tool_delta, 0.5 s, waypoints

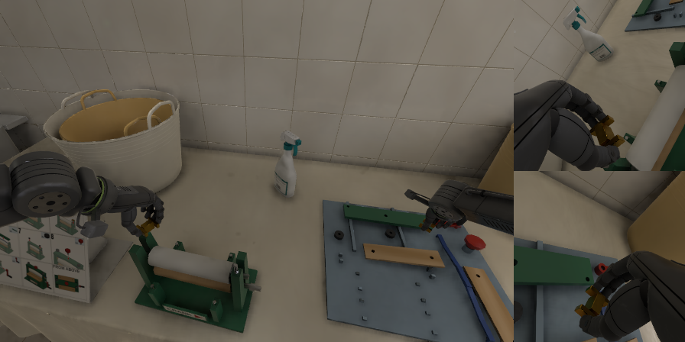R 509 553 426, 0 100 -1, 77 1 63, 29, tips 13 19 104, 18 61 106, 3 61 106, -11 55 103, -23 56 92. L -228 389 299, -5 100 -1, -57 -4 -82, 29, tips 13 -17 104, 17 -59 106, 3 -59 105, -10 -53 103, -23 -54 92. Base. Camera 661, 0 63 77, 100 0 0

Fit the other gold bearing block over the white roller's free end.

R565345457504491426485t500512497i500492499m500494499r500500500l500500500 L472508514493493573485t501486497i500508497m500505498r500499500l500500500 B500500500
